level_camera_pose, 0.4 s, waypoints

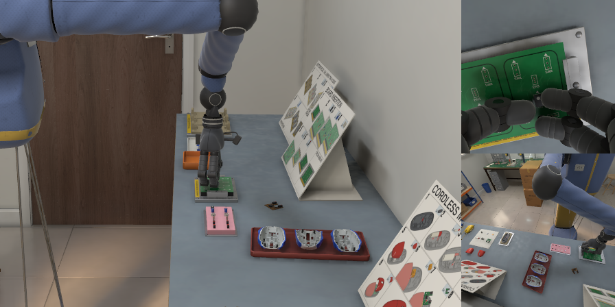R -37 743 2166, 1 100 -5, -21 -5 -98, 2, tips 0 -14 159, 15 12 161, -15 8 159. Base. Camera 1554, 1 29 96, 100 -2 0
R491686791501600495479495402002t500500500i500500500m500500500 B500500500

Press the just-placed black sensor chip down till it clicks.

R490684794496600499478498402012t500496500i500505499m500508501
